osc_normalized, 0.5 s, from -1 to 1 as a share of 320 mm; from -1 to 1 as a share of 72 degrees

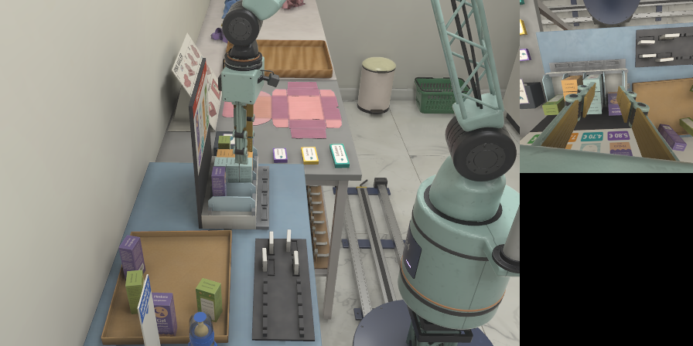R 608 -76 209, 1 -1 -100, 20 98 0, 51. Camera 556 1067 914, 1 -83 -56, -100 -1 0

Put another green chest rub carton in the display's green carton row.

[0.068, 0.388, -0.038, 0.001, 0.000, -0.446, 0.42]
